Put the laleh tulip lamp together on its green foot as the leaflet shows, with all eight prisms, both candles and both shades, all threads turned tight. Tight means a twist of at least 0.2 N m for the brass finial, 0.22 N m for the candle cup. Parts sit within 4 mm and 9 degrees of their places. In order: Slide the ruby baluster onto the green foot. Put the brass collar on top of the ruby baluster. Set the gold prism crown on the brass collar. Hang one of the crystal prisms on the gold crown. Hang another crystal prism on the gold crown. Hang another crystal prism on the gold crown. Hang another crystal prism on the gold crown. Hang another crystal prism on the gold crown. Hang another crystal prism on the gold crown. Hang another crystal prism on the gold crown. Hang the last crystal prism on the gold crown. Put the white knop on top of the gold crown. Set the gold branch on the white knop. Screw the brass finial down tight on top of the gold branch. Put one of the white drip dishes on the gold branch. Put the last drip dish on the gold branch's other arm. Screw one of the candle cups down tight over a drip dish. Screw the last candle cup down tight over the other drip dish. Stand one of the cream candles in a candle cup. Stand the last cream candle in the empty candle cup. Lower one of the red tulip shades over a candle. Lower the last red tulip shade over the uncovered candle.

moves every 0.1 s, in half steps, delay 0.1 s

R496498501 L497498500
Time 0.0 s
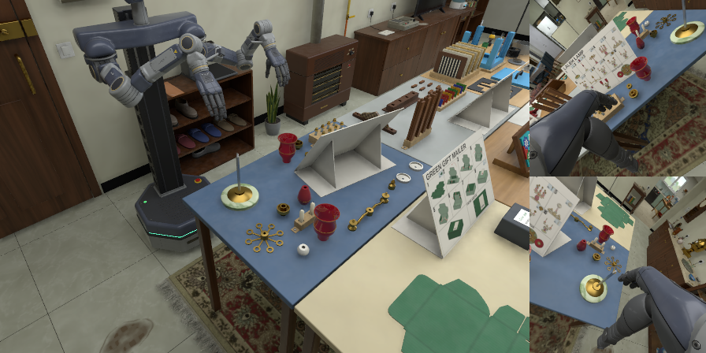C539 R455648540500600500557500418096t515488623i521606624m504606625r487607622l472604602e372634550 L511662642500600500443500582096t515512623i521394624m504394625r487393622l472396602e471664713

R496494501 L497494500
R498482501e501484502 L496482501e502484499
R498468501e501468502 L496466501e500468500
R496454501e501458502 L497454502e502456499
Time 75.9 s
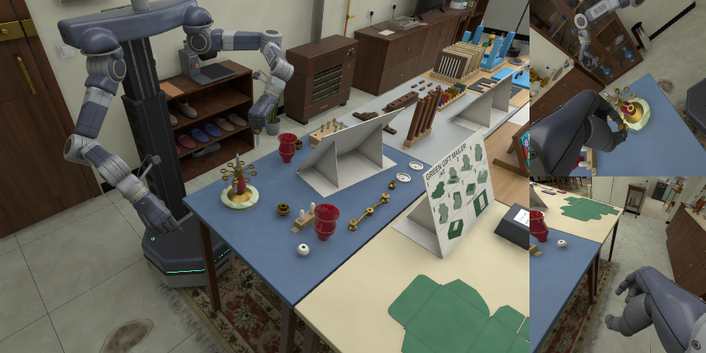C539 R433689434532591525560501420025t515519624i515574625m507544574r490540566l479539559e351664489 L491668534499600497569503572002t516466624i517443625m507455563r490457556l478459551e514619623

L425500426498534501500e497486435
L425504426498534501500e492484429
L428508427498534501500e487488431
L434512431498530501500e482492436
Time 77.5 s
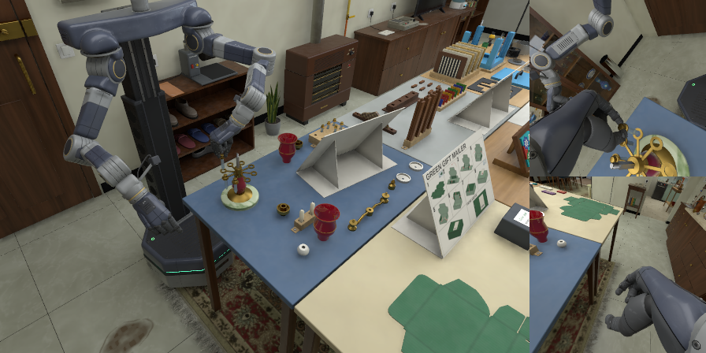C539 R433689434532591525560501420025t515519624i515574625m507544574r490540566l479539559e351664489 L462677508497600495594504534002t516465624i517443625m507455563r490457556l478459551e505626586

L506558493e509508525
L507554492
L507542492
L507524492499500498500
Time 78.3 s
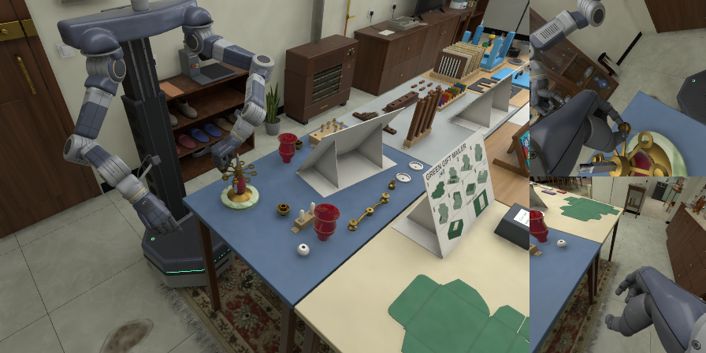C539 R433689434532591525560501420025t515519624i515574625m507544574r490540566l479539559e351664489 L462690508497600495594505534002t516465624i517443625m507455563r490457556l478459551e503632586

Lt500501500i500499500
L507502492t500502500i500498500
L507490492t500503500i500497500
L508476494t500504500i500496500
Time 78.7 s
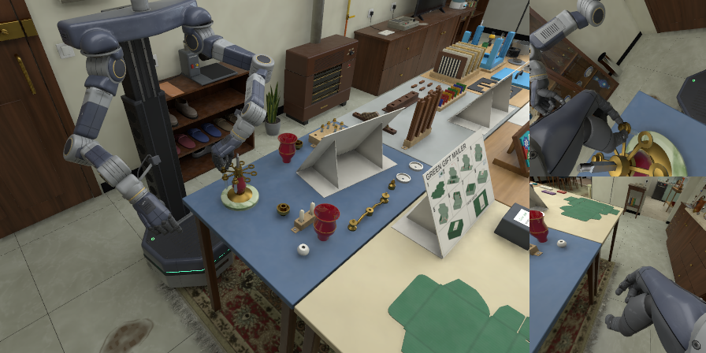C539 R433689434532591525560501420025t515519624i515574625m507544574r490540566l479539559e351664489 L462690508497600495594504534004t516467624i517441626m507455563r490457556l478459551e503632586

L514464502500494500500t499505500i499494500m500502503r500502504l500501502
L524460514500488500500t499503500m500501504r500501503l500502506e536456556
L547468536500480500500t499502500m500500506r500502507e543458586
L567482558503472501500i499499500m500500504r500500504l500501502e543466616
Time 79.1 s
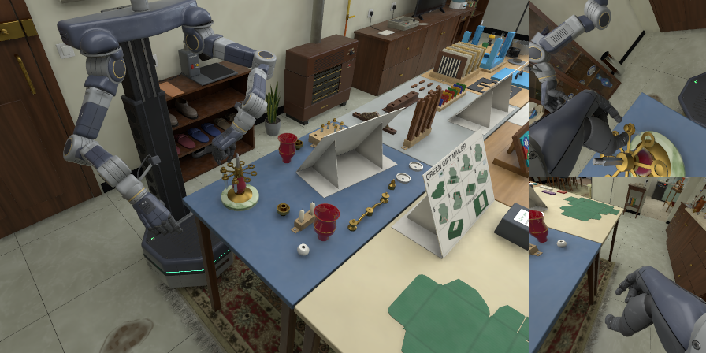C539 R433689434532591525560501420025t515519624i515574625m507544574r490540566l479539559e351664489 L464682510498600494592504538011t516472624i516435625m507456565r490458559l478460554e506628589

L579494570503466501500m500502505r500500504l501500502e535474633
L585504572503466501500m500502504r500500502e524476638
L585510572500466500500r500500502e512480639
L583514573502466499500m500500502l500500502e500484638
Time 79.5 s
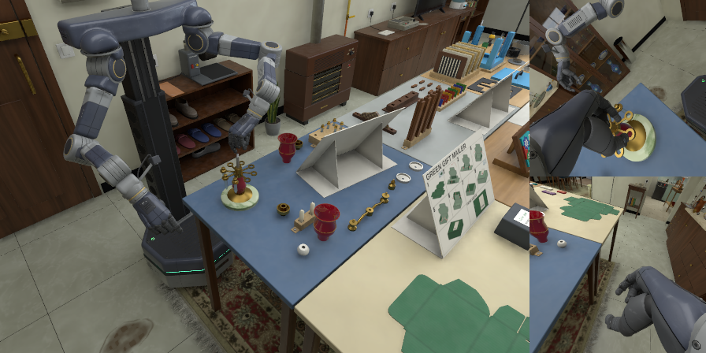C539 R433689434532591525560501420025t515519624i515574625m507544574r490540566l479539559e351663489 L479680525499600495581504559012t515473624i515434625m507458571r490459564l479461558e512626611

L582514571503466501500m500499502r500501501e491480636
L585514572503466501500r500501501e481482629
L586514571502466499500r500501501e472480629
L585514572502466499500e465478623
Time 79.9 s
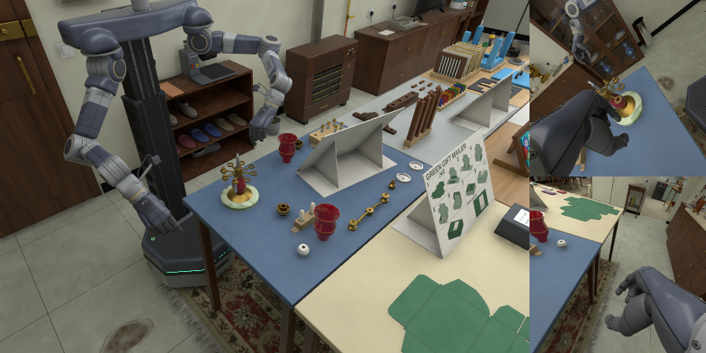C539 R433689434532591525560501420025t515519624i515574625m507544574r490540566l479539559e351664489 L496682542500600496562503578012t515473624i515434625m507457574r490460565l478461559e511626633

L585514574503466501500e458482617
L585514574503466501500e453484611
L585514574502466499500e447486607
L585514574502466499500e446486599
